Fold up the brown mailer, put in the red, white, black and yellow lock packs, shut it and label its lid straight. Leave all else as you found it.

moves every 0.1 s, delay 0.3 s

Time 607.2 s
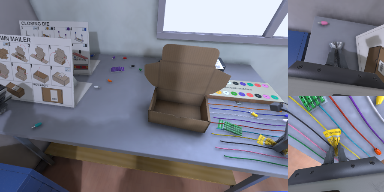C543 R619616305500600500569500572013e629531240 L327614349432570520528500596010e384553272 E502543

R500452501 L499453500e489478492
R500459500 L500460500
R500473499 L500474500
R500487500 L500488500
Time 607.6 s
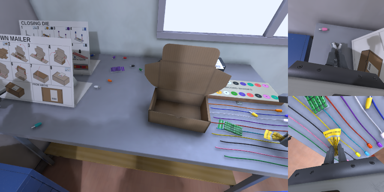C543 R619601305500600500569500572013e629530235 L327600349432571520528500596010e381547269 E502543

hold
L500500500
hold
R498501501500501500500 L502500500
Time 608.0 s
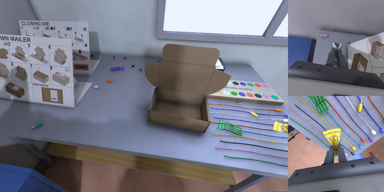C543 R619593305500600500569500573013e629530234 L327593349432571520528500596010e379544268 E502543

R492500504501503500500 L508500499500502500500
R483499508501507500500 L518499498499504499500
R470497515502513501500 L531497497499506498500
R458496521502518501500 L542496496498508497500
R450496524503521501500 L550496495498510497500
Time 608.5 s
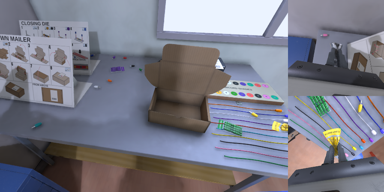C543 R617593306500600501571500570013e629529236 L330593348433571521530500595010e378544266 E502543

R447496526503523501500 L554496495498511497500
R446496526503524501500 L556495494498511497500
R446495527504524501500e482487543 L556495494497511496500
R447495526504524502500 L557495494497511496500
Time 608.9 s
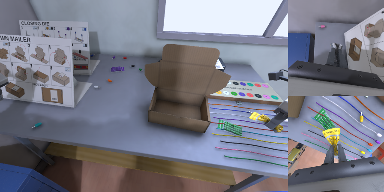C543 R598592315500600504588498548013e626526250 L349591347439574528542501591010e375542259 E502543

R447495526503524502500 L557495494498511496500
R447496527503524501500 L558496494498511497500e502499506
R448498526503523501500 L558496495497511497500
R452507523503521501500e465497537 L558495496497512497500
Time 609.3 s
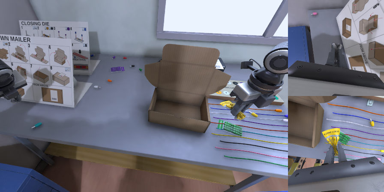C543 R575590327500600509599498514013e617521269 L374588344448578535557501582010e375542258 E503543

R460520519503518501500e468504531 L557495497497512497500
R477535512502511501500e479513520 L558496498497512497500
R493546504e491521510 L558497500497512497500
R501542500e495520506 L558497501497513498500
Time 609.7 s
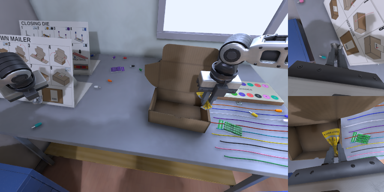C543 R553591337503599512598499481013e602520286 L399586342458581540570502571010e377543264 E502543

R502531499 L558498502496513498500
R501521500 L557499503496514498500
R501516500500500500529 L557498505496514499500
L557499506496514499500e531504531
